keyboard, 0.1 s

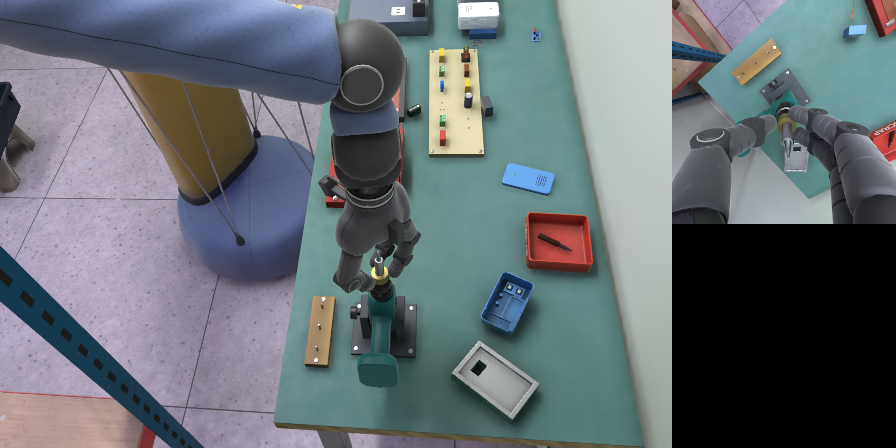R -17 734 450, -1 100 0, 71 0 70, 16, tips 0 -21 176, 15 15 177, -15 22 179. Base. Camera 1712, -8 80 59, 99 10 0

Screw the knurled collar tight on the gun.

> f1 z23 thumb 0 -3 0 index 0 6 0 middle 0 5 0
